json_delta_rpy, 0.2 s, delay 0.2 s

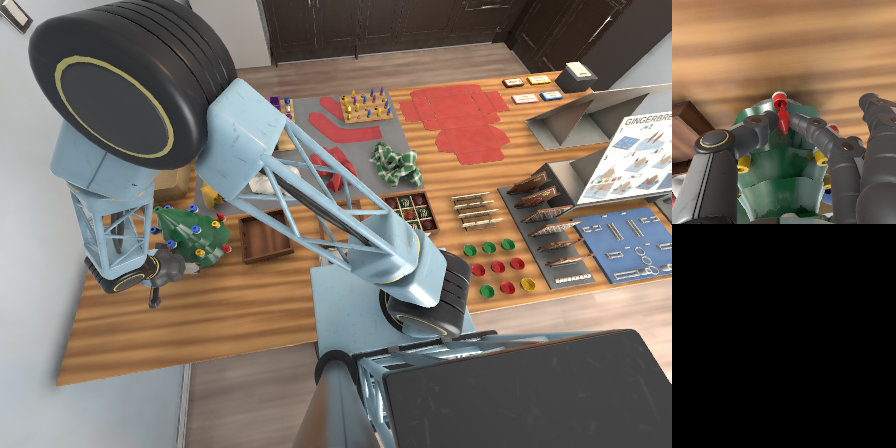R 284 645 889, 27 8 -96, 13 98 12, 9, tips 0 -17 175, 30 95 176, 0 15 178, -30 95 177. Base. Camera 1 195 1655, 43 -7 -90, -16 -99 0

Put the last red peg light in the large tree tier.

{"arm": {"position": {"x": -0.2, "y": -0.6, "z": 0.7}, "grip": 0.00}}
